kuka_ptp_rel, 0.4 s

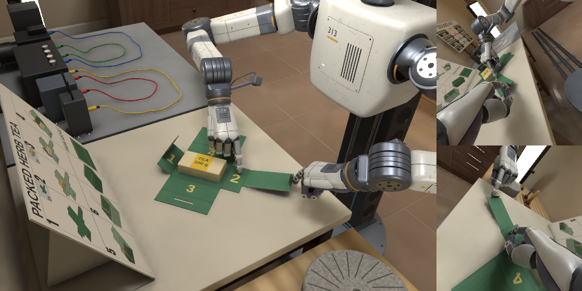R joints 70 36 -76 113 74 -59 4, 469 -1 806, 1 4 -100, 34 94 4, 0, tips 33 78 94, 29 111 121, 5 40 64, -10 37 59, -22 38 55. L joints 37 83 -43 128 107 -52 -38, 386 236 824, 4 -10 -99, -31 94 -11, 0, tips 33 -79 95, 29 -108 122, 6 -40 64, -10 -38 59, -22 -37 54. Torso joints 549. Base. Camera 875 646 1462, -39 -67 -63, -87 50 1

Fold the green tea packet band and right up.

R: PTP_REL {A1 -0.01, A2 -0.03, A3 -0.03, A4 0.04, A5 -0.09, A6 -0.01, A7 0.08}
R: SET_index({index_x 0.3, index_y -1.1, index_z 0.2})
L: PTP_REL {A1 11.14, A2 -8.89, A3 1.57, A4 -1.84, A5 -2.05, A6 -10.94, A7 10.61}
L: SET_index({index_x -0.7, index_y -2.2, index_z -1.2})
